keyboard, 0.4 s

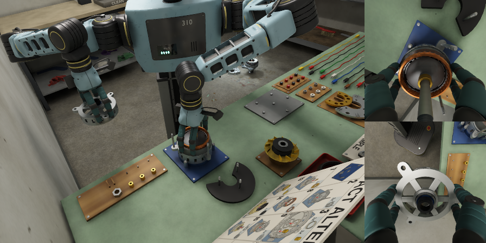R -296 411 575, 0 100 0, 59 0 -81, 101, tips 19 -58 132, 19 59 132, -19 59 132, -19 -59 132. L -9 530 535, 0 100 0, -40 0 -92, 96, tips 19 56 131, 19 -57 132, -19 -56 132, -19 56 132. Base. Camera 611, -6 65 76, 100 9 0

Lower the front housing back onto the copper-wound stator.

R> x15 L> z15 thumb 0 10 -1 index 0 -9 -1 middle 0 -9 -1 ring 0 9 0
